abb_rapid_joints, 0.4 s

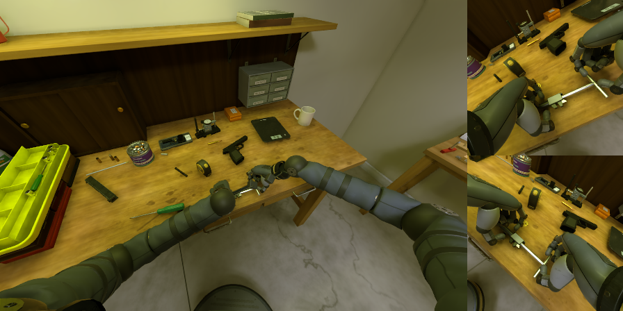R joints 55 39 -76 94 68 -44 14, 526 -63 17, -17 19 -97, 75 66 0, 11, tips 17 28 107, 18 66 108, 7 43 74, -10 40 66, -21 39 60. L joints 23 18 -56 110 -6 -91 86, 479 38 3, 10 -21 -97, -90 -43 0, 16, tips 17 -25 106, 18 -69 107, 6 -44 68, -10 -42 60, -22 -40 53. Torso joints 802. Head 3 46. Camera 131 4 615, 69 4 -72, 5 -100 0
T_ROB_R: MoveAbsJ [54.6,38.7,-76.0,93.8,68.1,-43.7,14.3], vmax, fine, tool0;
T_ROB_R: g_MoveTo 11.3;
T_ROB_R: Set_thumb [17.1,28.2,106.6];
T_ROB_R: Set_index [17.6,65.6,107.5];
T_ROB_R: Set_middle [6.5,43.4,74.3];
T_ROB_R: Set_ring [-10.1,39.9,65.9];
T_ROB_R: Set_little [-21.3,38.7,59.7];
T_ROB_L: MoveAbsJ [23.5,17.6,-55.8,110.1,-6.1,-91.3,86.0], vmax, fine, tool0;
T_ROB_L: g_MoveTo 16.0;
T_ROB_L: Set_thumb [16.9,-25.3,105.5];
T_ROB_L: Set_index [17.6,-69.0,107.1];
T_ROB_L: Set_middle [6.4,-43.5,68.3];
T_ROB_L: Set_ring [-9.8,-41.6,59.8];
T_ROB_L: Set_little [-21.6,-39.7,53.5];
Set_torso [802.1];
Set_head [3.1,46.1];

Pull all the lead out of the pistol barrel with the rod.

T_ROB_R: MoveAbsJ [53.1,36.6,-76.9,90.1,70.1,-41.7,8.9], vmax, fine, tool0;
T_ROB_R: g_MoveTo 11.4;
T_ROB_R: Set_thumb [17.2,28.3,106.6];
T_ROB_R: Set_index [17.5,65.6,107.5];
T_ROB_R: Set_middle [6.5,43.4,74.4];
T_ROB_R: Set_ring [-10.2,39.9,65.8];
T_ROB_R: Set_little [-21.0,38.7,59.7];
T_ROB_L: MoveAbsJ [26.5,20.9,-54.9,114.2,1.4,-89.4,78.9], vmax, fine, tool0;
T_ROB_L: g_MoveTo 17.4;
T_ROB_L: Set_thumb [17.0,-23.4,107.1];
T_ROB_L: Set_index [17.4,-69.2,107.9];
T_ROB_L: Set_middle [6.4,-43.2,74.1];
T_ROB_L: Set_ring [-9.8,-40.6,64.8];
T_ROB_L: Set_little [-20.9,-39.2,59.8];
